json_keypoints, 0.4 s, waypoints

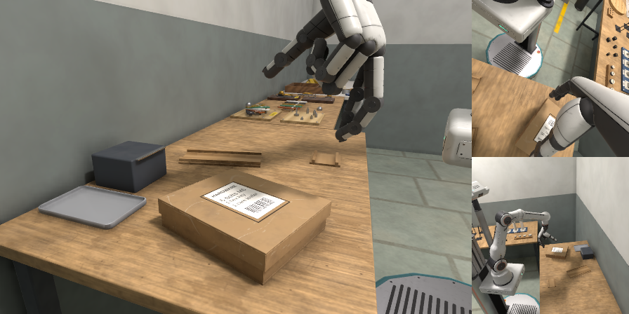R 387 426 216, 51 -1 -86, -86 4 -51, 136, tips 22 -16 175, 33 145 178, 9 149 178, -14 57 93, -30 55 85. Base. Camera 202 903 283, 54 -78 -33, -82 -57 1
{"arm": {"points": [326.1, 426.7, 319.2, 454.5, 422.4, 255.9, 320.3, 429.1, 176.1], "thumb": [21.6, -16.0, 175.1], "index": [33.4, 144.9, 178.3], "middle": [9.0, 149.4, 178.3], "ring": [-14.1, 57.1, 93.4], "little": [-30.1, 55.4, 84.6]}, "base": [0.0, 0.0, 0.000]}

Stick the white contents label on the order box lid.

{"arm": {"points": [266.4, 352.8, 336.6, 402.5, 360.1, 292.8, 281.4, 353.7, 194.2], "thumb": [21.8, -16.1, 175.2], "index": [34.0, 148.8, 176.5], "middle": [9.0, 149.7, 178.3], "ring": [-14.5, 56.9, 93.2], "little": [-30.1, 55.8, 84.1]}, "base": [0.0, 0.1, 0.000]}
